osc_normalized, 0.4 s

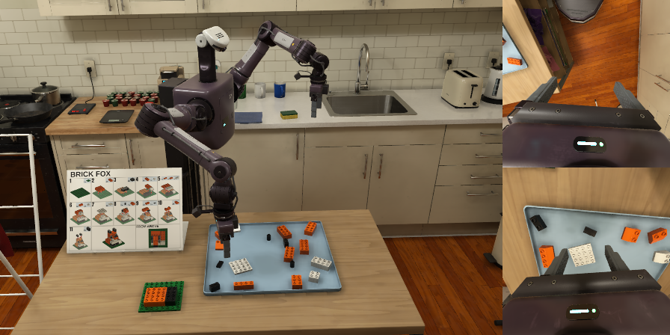R 332 -569 85, 0 -1 -100, -49 87 -1, 70. L 498 118 355, 0 0 -100, 0 100 0, 110. Base. Camera 813 -1708 993, -29 85 -44, 95 31 -2

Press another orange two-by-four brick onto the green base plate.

[0.280, 0.459, 0.012, -0.006, 0.004, 0.099, -0.28, 0.000, 0.000, 0.000, 0.000, 0.000, 0.000, -1.00, 0.000, 0.000, 0.000]
